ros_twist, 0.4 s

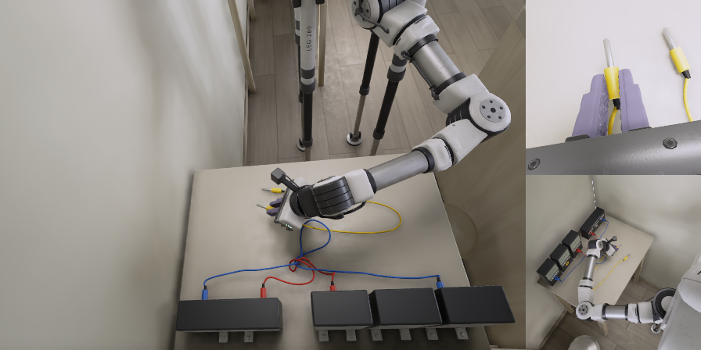R 647 -304 67, -26 -58 -77, -91 41 0, 12. Base. Camera 949 -243 782, -49 -10 -87, 4 99 -14

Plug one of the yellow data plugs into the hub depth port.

twist: {linear: {x: 0.057, y: -0.068, z: 0.035}, angular: {x: 0.00, y: 0.00, z: 1.10}}
gripper: {position: 0.000}
cmd_vel: {linear: {x: 0.000, y: 0.000}, angular: {z: 0.000}}
